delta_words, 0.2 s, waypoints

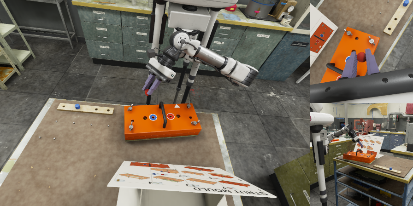R 15 448 450, -46 78 -41, -66 0 75, 20. Base. Camera 649, 7 76 65, 100 -10 0

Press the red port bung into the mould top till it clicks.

R right 55 down 9 near 20 cw 2 close 19 B500500500
